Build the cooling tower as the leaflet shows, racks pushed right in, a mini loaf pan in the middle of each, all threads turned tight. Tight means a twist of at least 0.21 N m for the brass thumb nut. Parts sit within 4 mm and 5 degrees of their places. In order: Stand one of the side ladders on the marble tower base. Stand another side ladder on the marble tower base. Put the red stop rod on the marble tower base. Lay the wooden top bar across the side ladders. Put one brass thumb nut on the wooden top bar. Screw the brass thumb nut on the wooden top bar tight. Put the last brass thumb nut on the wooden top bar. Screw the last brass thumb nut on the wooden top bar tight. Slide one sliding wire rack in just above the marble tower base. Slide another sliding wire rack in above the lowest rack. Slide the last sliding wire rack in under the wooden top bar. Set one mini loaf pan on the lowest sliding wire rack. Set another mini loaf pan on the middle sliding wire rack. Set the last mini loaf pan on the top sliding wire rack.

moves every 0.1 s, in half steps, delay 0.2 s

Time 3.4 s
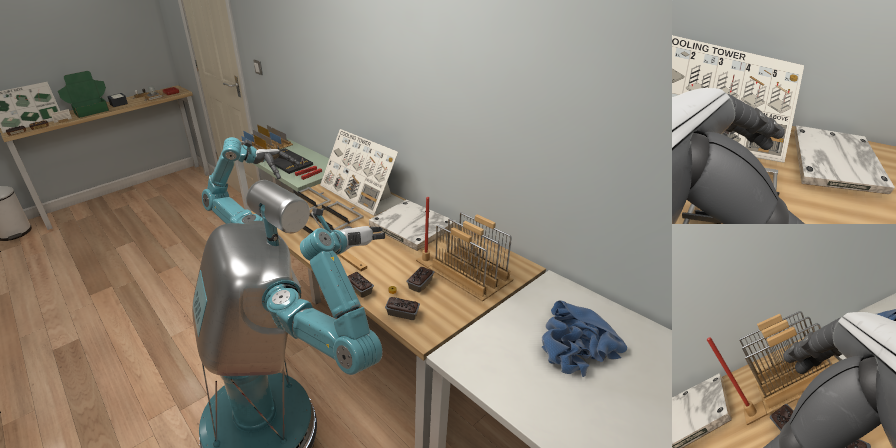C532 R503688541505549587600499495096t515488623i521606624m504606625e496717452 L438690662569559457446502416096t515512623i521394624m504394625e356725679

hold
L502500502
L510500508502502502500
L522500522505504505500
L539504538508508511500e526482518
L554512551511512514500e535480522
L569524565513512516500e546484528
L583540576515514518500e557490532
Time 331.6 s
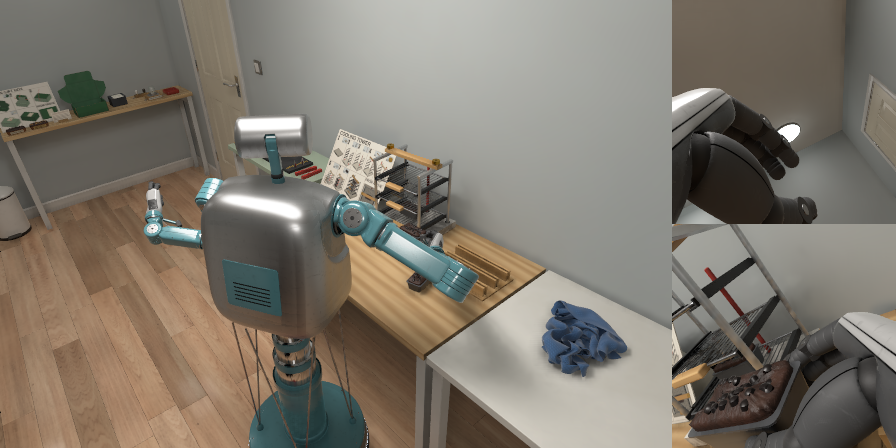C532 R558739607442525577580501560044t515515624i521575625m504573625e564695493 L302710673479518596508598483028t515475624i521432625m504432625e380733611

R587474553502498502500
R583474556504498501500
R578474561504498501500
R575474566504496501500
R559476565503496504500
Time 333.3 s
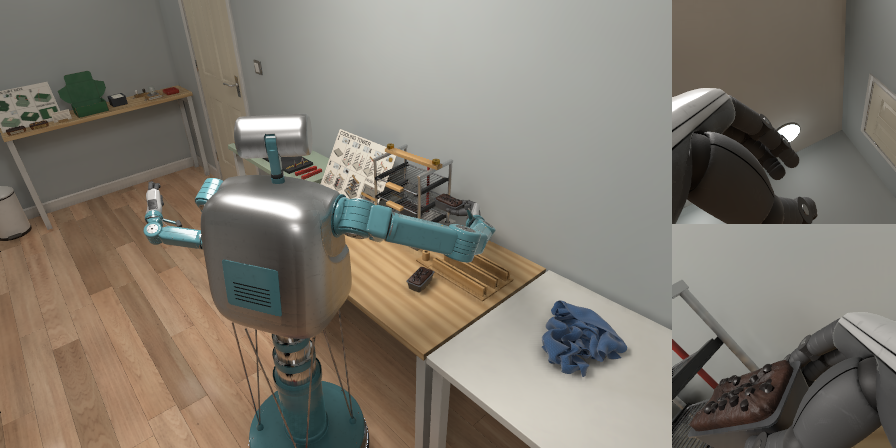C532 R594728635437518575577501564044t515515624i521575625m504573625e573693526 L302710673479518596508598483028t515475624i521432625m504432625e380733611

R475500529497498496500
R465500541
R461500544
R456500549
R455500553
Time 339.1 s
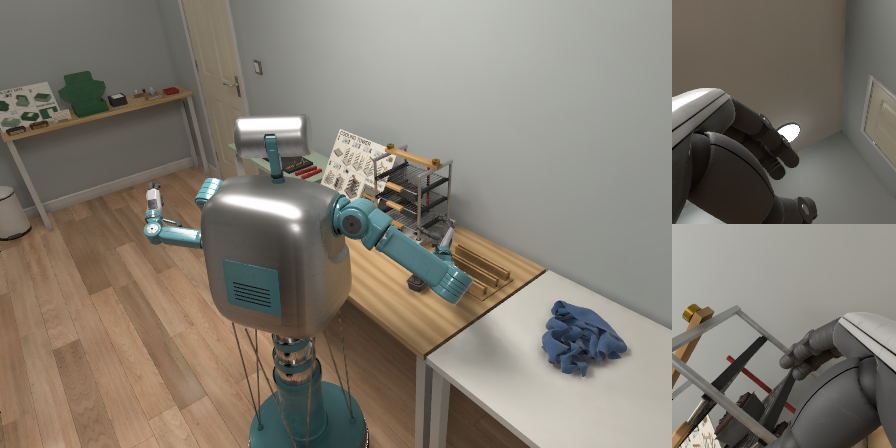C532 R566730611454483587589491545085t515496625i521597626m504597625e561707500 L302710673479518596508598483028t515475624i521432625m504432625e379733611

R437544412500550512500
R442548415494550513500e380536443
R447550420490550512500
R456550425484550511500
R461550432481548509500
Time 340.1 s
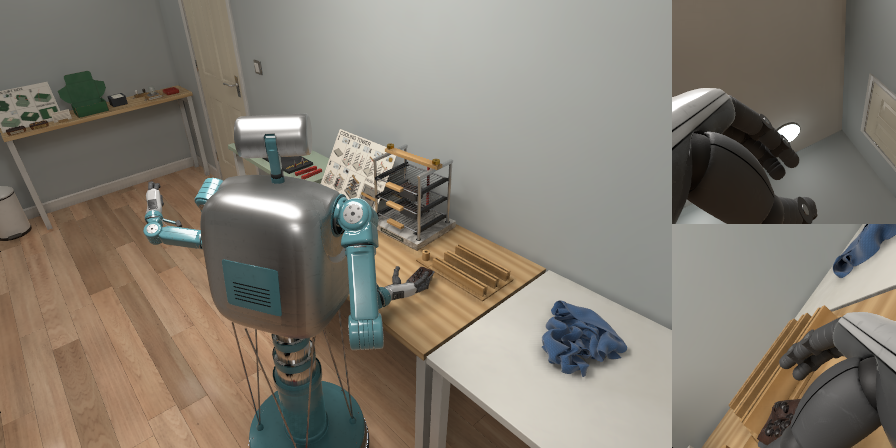C532 R545755571542503591591506458085t515496625i521597626m504597625e502724475 L302710673479518596508598483028t515475624i521432625m504432625e380732611

R498518498471526509500e501522528
R500510502483514505500e506514519
Re503506508
hold
hold
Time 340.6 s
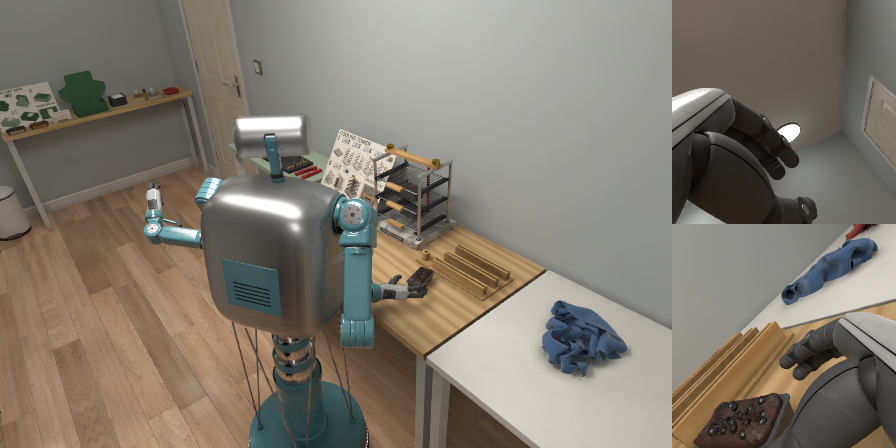C532 R545761568560526575578500438085t515496625i521597626m504597625e496728481 L302710673479518596508598483028t515475624i521432625m504432625e380732611

R508510509e516508511
R515522518e524516522
R518528523e529520527
R518530523e523518528
R516524521e515516526
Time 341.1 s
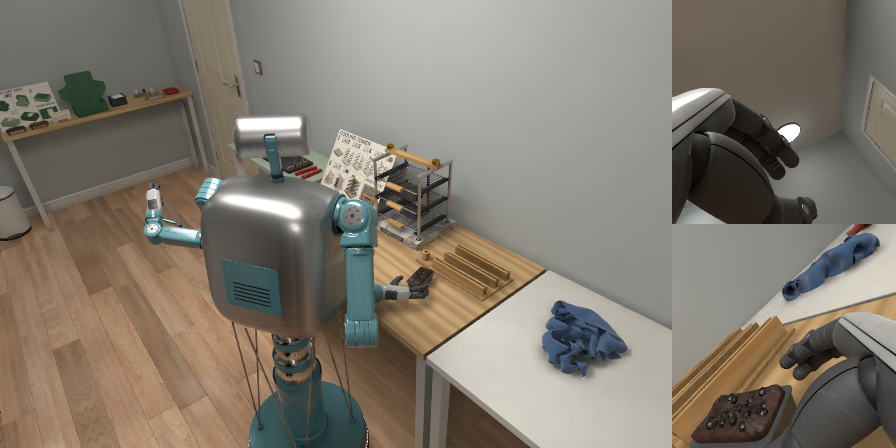C532 R547764571560525576578500438085t515496625i521597626m504597625e499730483 L302710673479518596508598483028t515475624i521432625m504432625e380732611

R516516519
hold
hold
R500500500
Rt500504500i500496500m500495500
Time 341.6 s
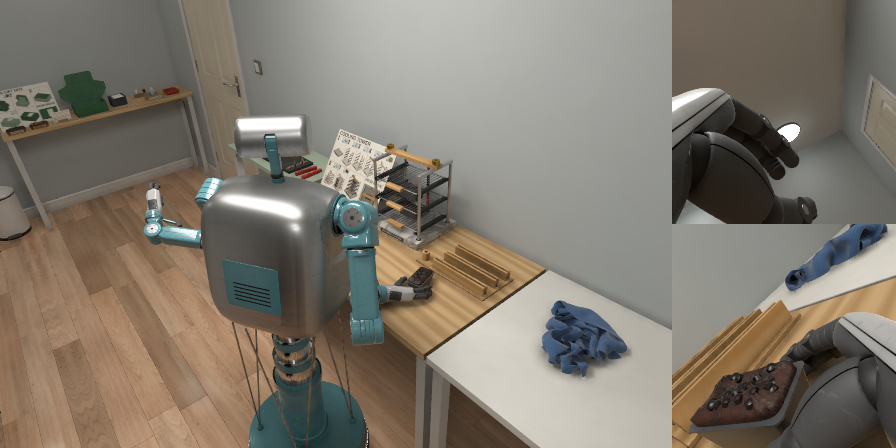C532 R550768575560525576578500438085t515496625i521597626m504597625e503734489 L302710673479518596508598483028t515475624i521432625m504432625e380732611

hold
Rt500504500i500496500m500495500
Rt500504500i500496500m500495500
Rt500504500i500496500m500495500
Rt500504500i500496500m500495500
Rt500504500i500496500m500495500
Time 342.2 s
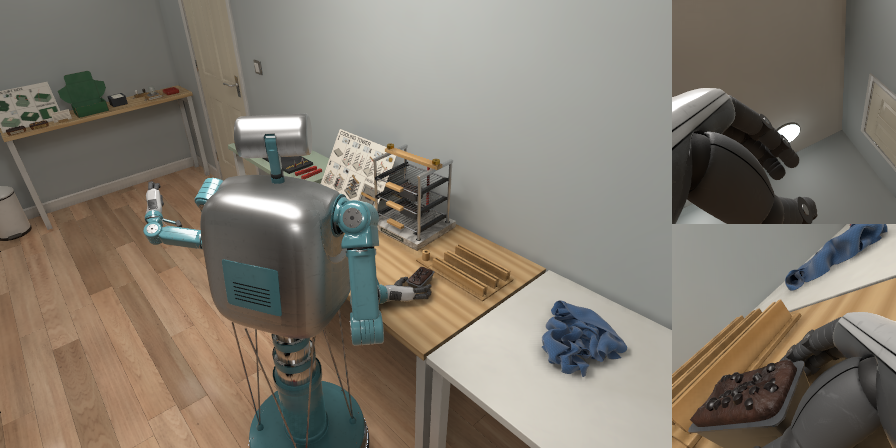C532 R550768575560526576578500438075t515501625i521592626m504591625e503734489 L302710673479518596508598483028t515475624i521432625m504432625e380732611

Rt500504500i500496500m500495500
Rt500504500i500496500m500495500
Rt500504500i500496500m500495500
Rt500504500i500496500m500495500
Rt500504500i500496500m500495500
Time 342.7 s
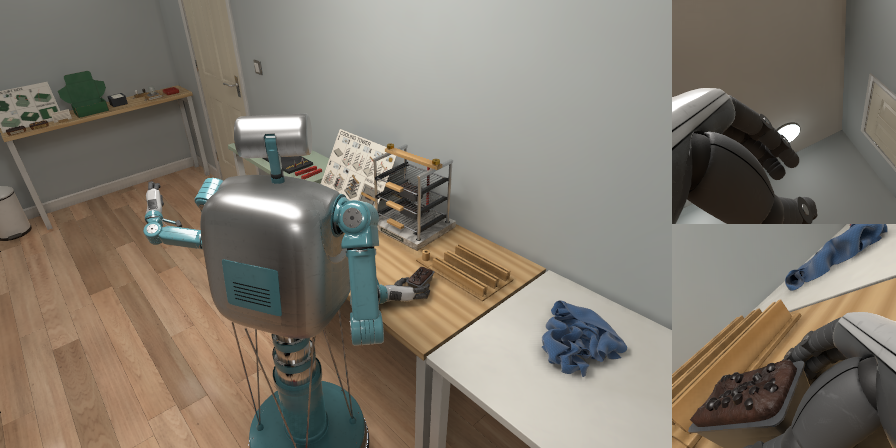C532 R550768575560526576578500438062t515507625i521586626m504583625e503734489 L302710673479518596508598483028t515475624i521432625m504432625e380732611

Rt500504500i500495500m500495500
Rt500504500i500495500m500495500
Rt500504500i500495500m500498500
Rt500504500i500495500m500501500
Rt500506499i500496499m500498499
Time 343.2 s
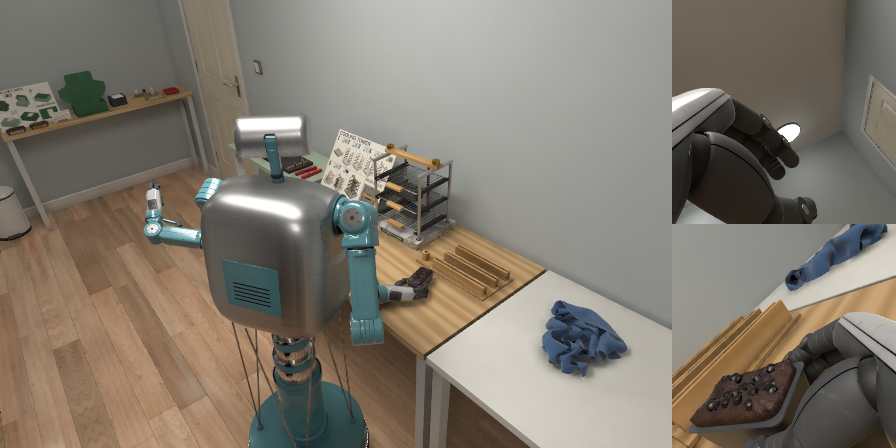C532 R550768575560526576578500438050t515513625i521579626m504576625e503734489 L302710673479518596508598483028t515475624i521432625m504432625e380732611

Rt501517497i499489498m500494498
Rt502528494i499482496m500490497
Rt502530493i499481496m500490498
R500488500t503530493i500479496m500488498
R500466500
R500450500i500479495
R500446500500502500500t503531492
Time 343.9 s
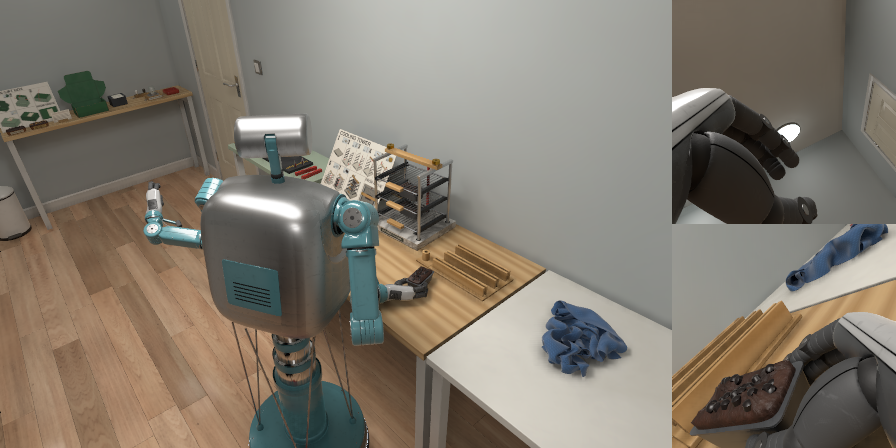C532 R550767575560526576578500438044t515515624i521576625m504574625e503734489 L302710673479518596508598483028t515475624i521432625m504432625e380732611

R500458498
R500478498
R500494500
hold
hold
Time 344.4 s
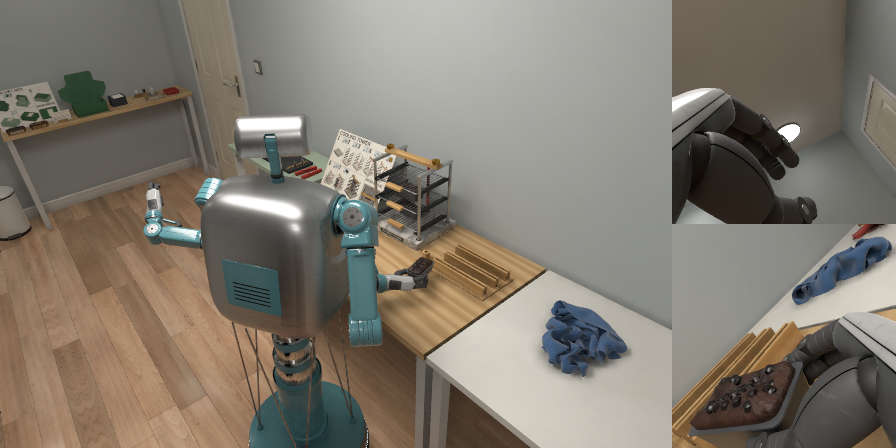C532 R550757575561526575578500437044t514515624i521576625m504573625e502732486 L302710673479518596508598483028t515475624i521432625m504432625e380732611

hold
R507490525505488495500
R517480550508474490500
R533470569512462490500e579496508
R547464579515454491500e601488510
R557460581513450494500e614476510
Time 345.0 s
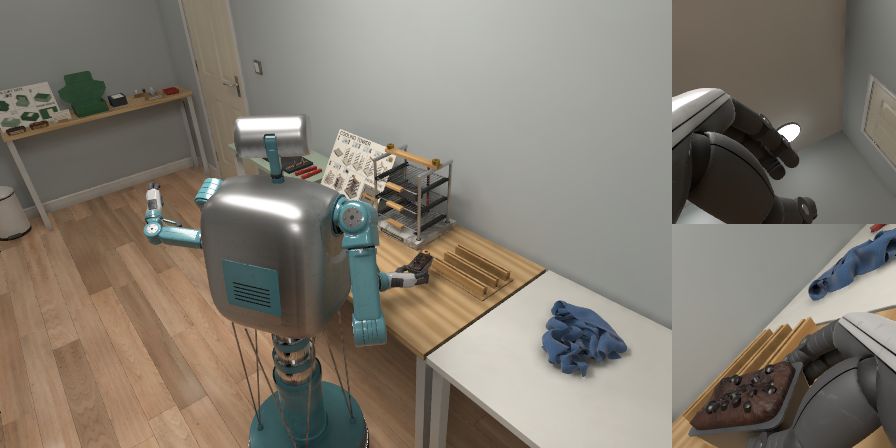C532 R552755581555522581583499444044t514515624i521576625m504573625e506732487 L302710673479518596508598483028t515475624i521432625m504432625e380732611

R565458576509448496500
R568452571506448497500
R571446568504450497500
R571440566502450500500
R571436564500452498500
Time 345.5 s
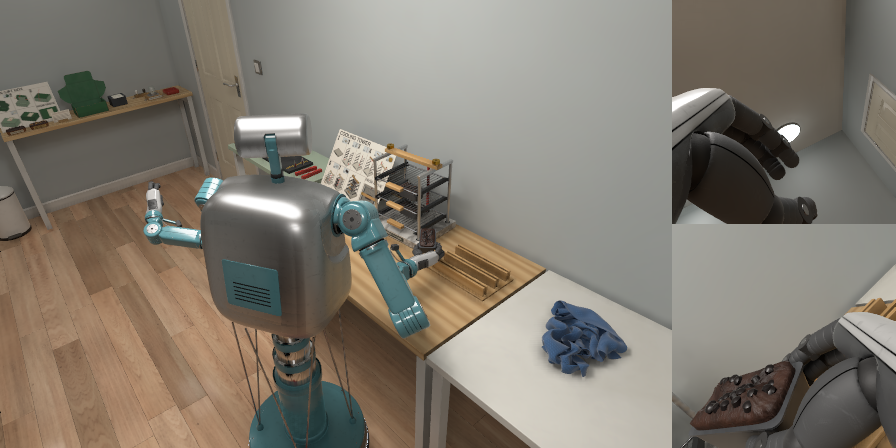C532 R565744602515511598599497486044t514515624i521576625m504573625e535725490 L302710673479518596508598483028t515475624i521432625m504432625e380732611

R570432562498454498500t505531492i499480495
R568428561497456496500
R566424559495458497500
R561424558491460498500
R555424557487462498500
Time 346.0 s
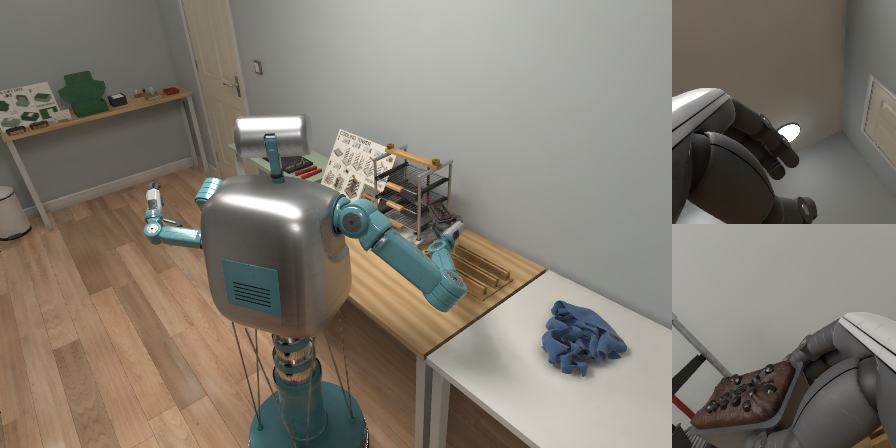C532 R580729617475511596597496525044t515515624i521576625m504573625e558710498 L302710673479518596508598483028t515475624i521432625m504432625e380732611

R547428555487464498500
R531440547486468501500
R515456538486474503500t502531492
R508474521490486502500
hold
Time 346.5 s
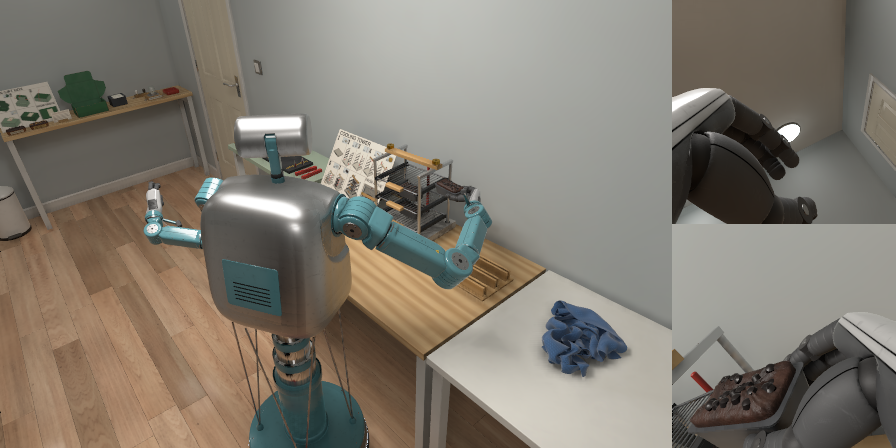C532 R593710633441521578580499561044t516515624i520576625m504573625e566707518 L302710673479518596508598483028t515475624i521432625m504432625e380732611

R500498500
hold
R498498502
R492500512506498499500
R482498522509498496500
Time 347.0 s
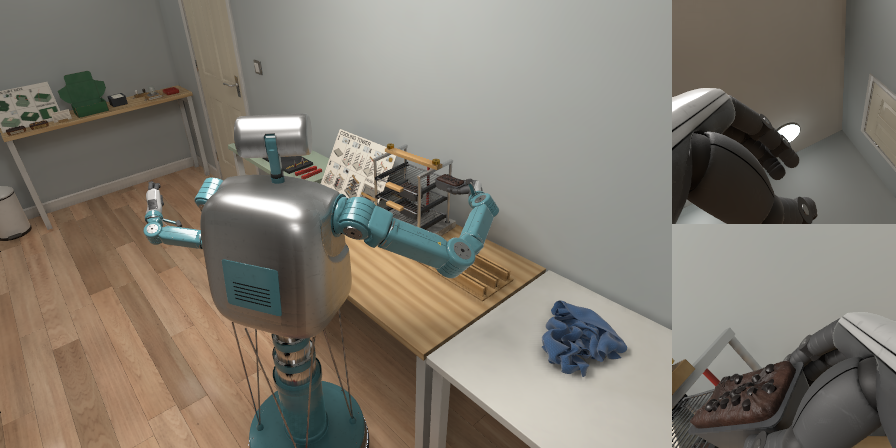C532 R594706635436524573576502565044t516515624i520576625m504573625e568704523 L302710673479518596508598483028t515475624i521432625m504432625e380732611

R470500534
R461500544502498500500
R456500551
R455500553
R453498553e499496531
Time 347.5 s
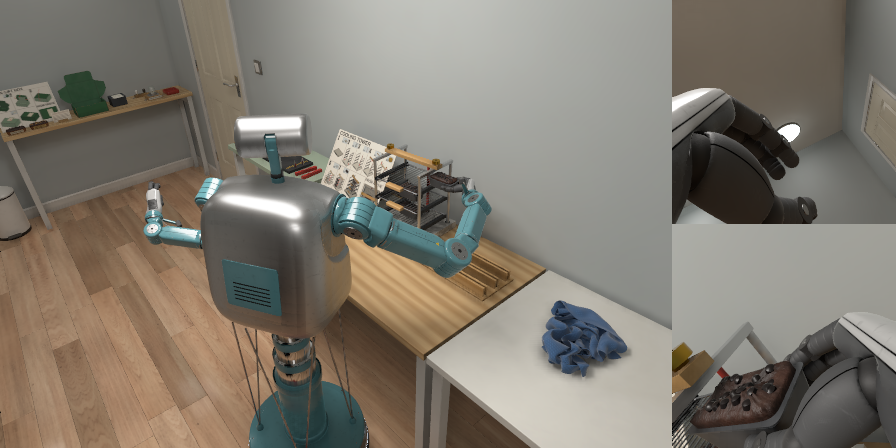C532 R588706642435522573575499567044t516515624i520576625m504573625e567707528 L302710673479518596508598483028t515475624i521432625m504432625e380732611

R453498553t501531492m501490496e500494533
R453500555
R453500555
R453500555
R454500551
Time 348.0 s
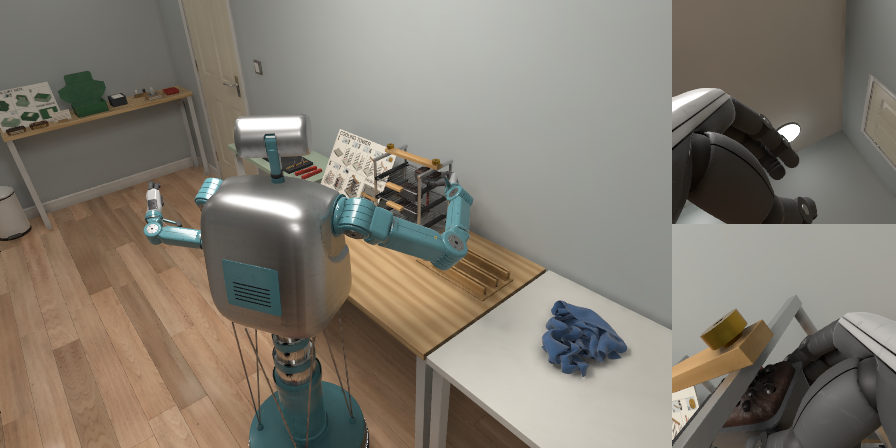C532 R576707657435522573574499567044t514515624i520576625m504574625e566707538 L302710673479518596508598483028t515475624i521432625m504432625e380732611

R463500543
R471500532
R480502524t504531492
R483506517
R492512510
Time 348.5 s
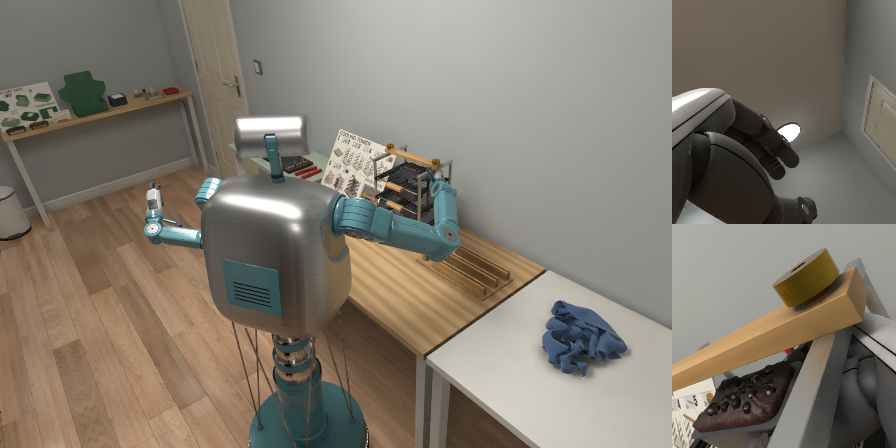C532 R565707669435521573574499567044t513515624i521576625m504574625e563707548 L302710673479518596508598483028t515475624i521432625m504432625e380732611

R498516502
R502512500
Rt505531492m500489497
hold
hold
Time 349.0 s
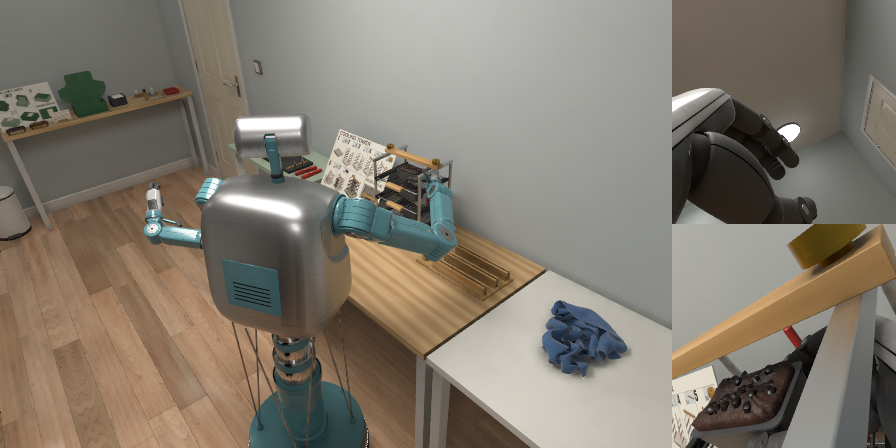C532 R563710672435521573574499567044t514515624i521576625m504574625e561708550 L302710673479518596508598483028t515475624i521432625m504432625e380732611

R500500500t502521496i500487497m500493498
Rt500505500i500497500m500498500
Rt499499500i500501500m500501500
Rt499499500i500501500m500502500
Rt500499500i500502500m500502500
Rt500498500i500502500m500503500
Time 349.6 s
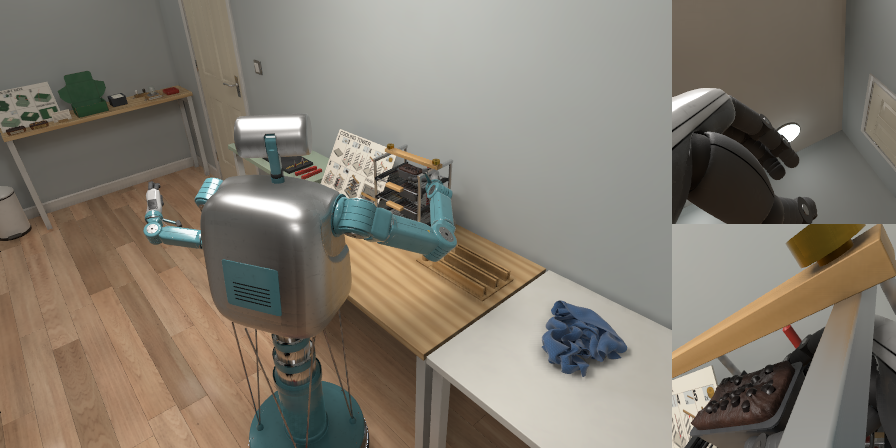C532 R563710672435521573574499567048t515513624i520578626m503575625e561708550 L302710673479518596508598483028t515475624i521432625m504432625e380732611

Rt500494500i500507500m500507500
Rt500490500i500511500m501512500
Rt501490500i500512500m501514500
hold
hold
Rt500499500
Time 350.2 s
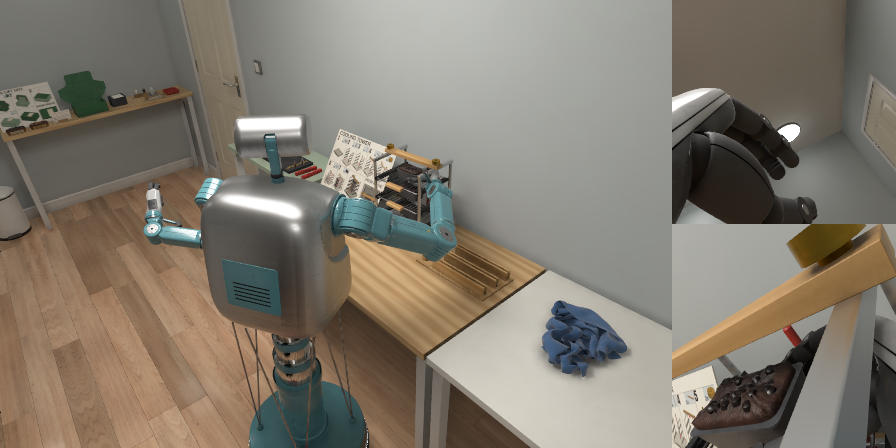C532 R563710672435521573574499567065t514505625i521587626m504585625e561708550 L302710673479518596508598483028t515475624i521432625m504432625e380732611

hold
hold
R512498486
R525494469
R538494454
R547498445
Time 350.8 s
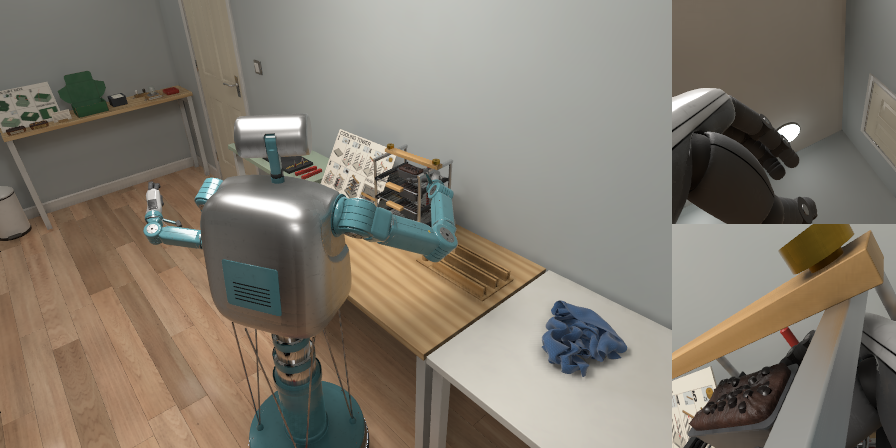C532 R564710671435521573574499567076t515501625i521592626m504592625e562708549 L302710673479518596508598483028t515475624i521432625m504432625e380732611

R554498437
R557498433
R555496431
R546492431498500500500e516486442
R512472431498502500500e523466425
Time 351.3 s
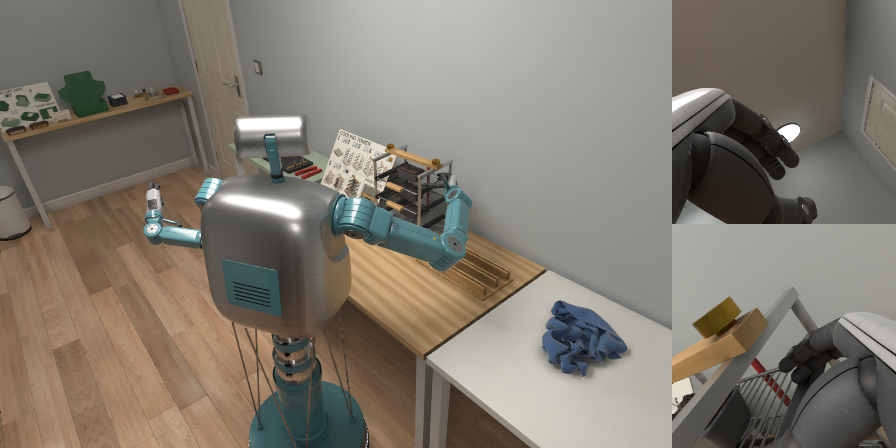C532 R578709654435521573575499567076t515501625i521592626m504592625e565708537 L302710673479518596508598483028t515475624i521432625m504432625e379732611

R476452433e529444413
R455436443e530426421
R450436460498498502500e526422440
R455448486500498502500
R462462505504498499500
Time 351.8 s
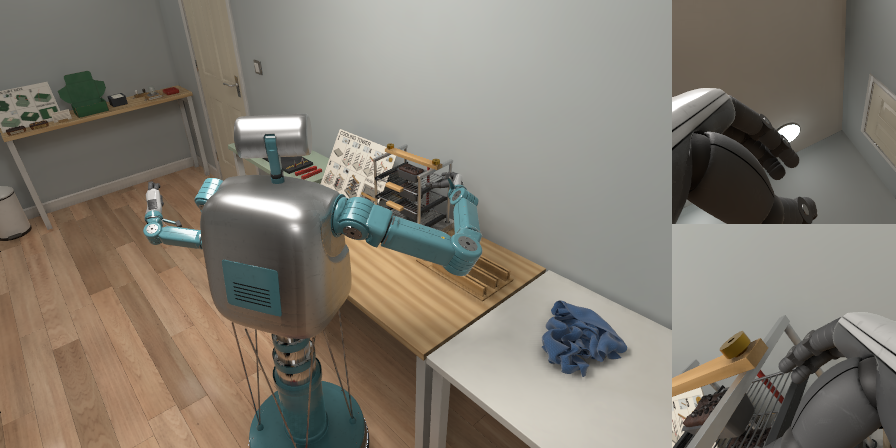C532 R576698637436522574575499566076t515501625i521592626m504592625e571697517 L302710673479518596508598483028t515475624i521432625m504432625e379732611

R477480510
hold
hold
hold
hold
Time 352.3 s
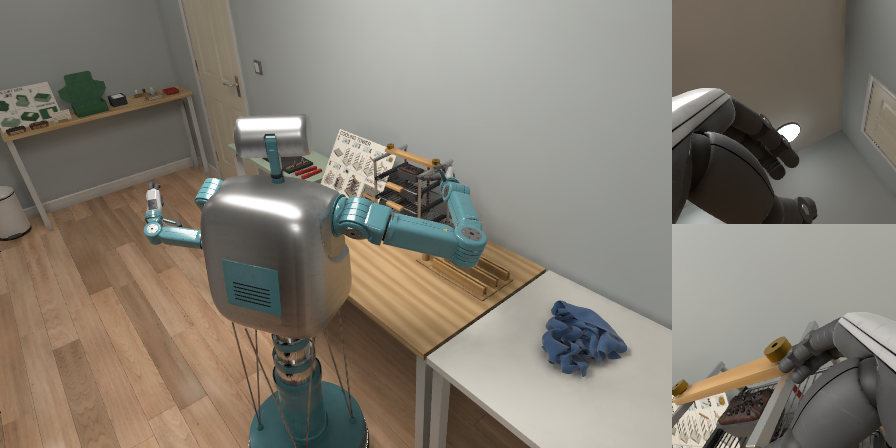C532 R569691637435521573575498566076t515501625i521592626m504592625e574688514 L302710673479518596508598483028t515475624i521432625m504432625e380733611

hold
hold
R500502502
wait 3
R509500480
R517500462
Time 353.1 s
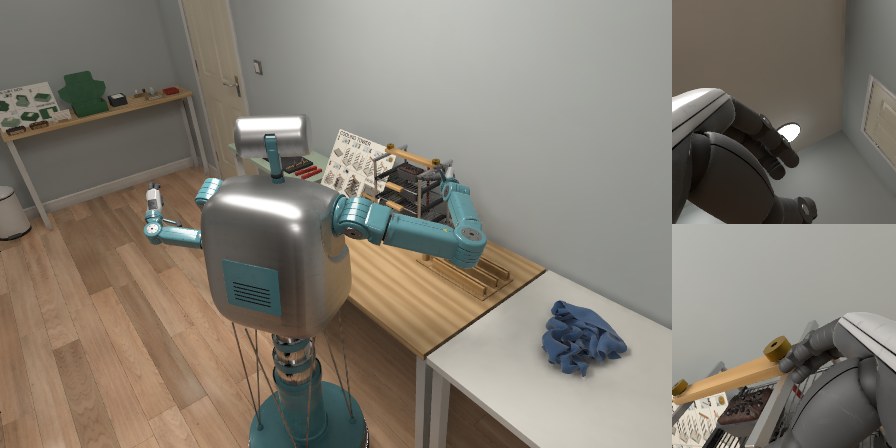C532 R569692638435521573575499566076t515501625i521592626m504592625e574689515 L302710673479518596508598483028t515475624i521432625m504432625e380733611

R518498452
R515494450
R513492451
R509490450
R509490448500498500500
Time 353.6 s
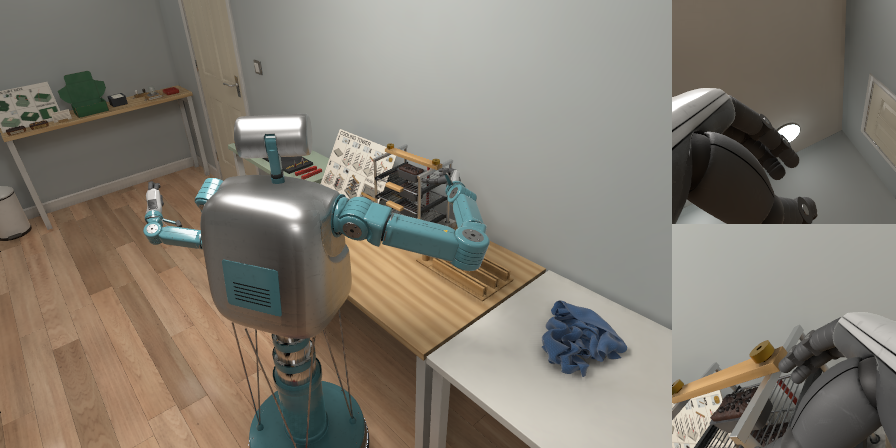C532 R572691630436521573575499566076t515501625i521592626m504592625e573684506 L302710673479518596508598483028t515475624i521432625m504432625e379733611

R511490447e472540460
R511490449500500500500e471542465
R509492460
R504496479
hold
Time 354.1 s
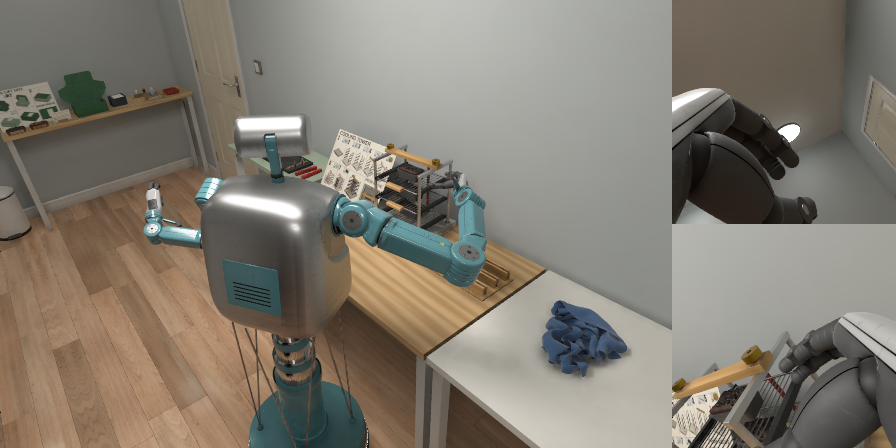C532 R575688615435521573575498567076t515501625i521592626m504592625e567690495 L302710673479518596508598483028t515475624i521432625m504432625e379732611

hold
hold
hold
hold
hold
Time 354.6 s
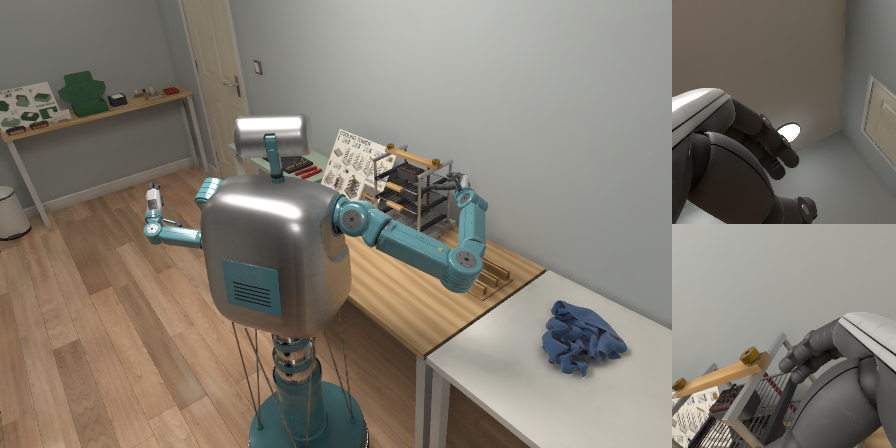C532 R576688612435521573575498567076t515501625i521592626m504592625e566692493 L302710673479518596508598483028t515475624i521432625m504432625e380732611

hold
hold
hold
hold
hold
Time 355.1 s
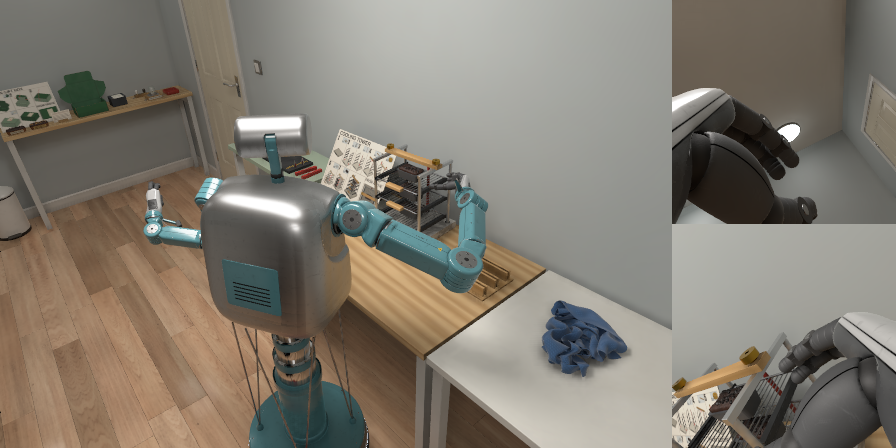C532 R576688612435521573575498567076t515501625i521592626m504592625e566692493 L302710673479518596508598483028t515475624i521432625m504432625e380732611

done
